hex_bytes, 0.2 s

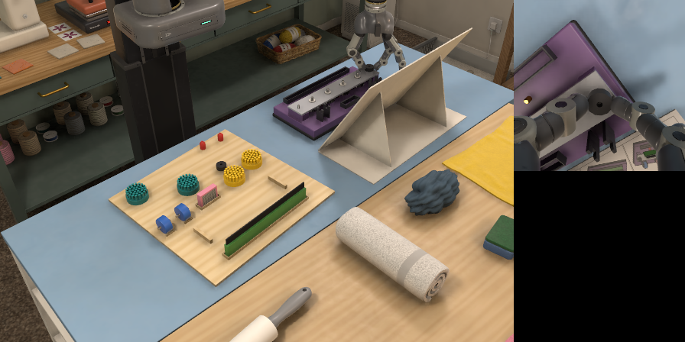R 310 863 1539, 0 100 0, 100 0 2, 22, tips 0 -24 176, 30 97 176, 0 22 178, -30 95 176. Base. Camera 1808, -3 64 77, 100 4 0

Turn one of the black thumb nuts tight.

7FB8068058017FC92DD278007CC803800800800800833807800800800800800800
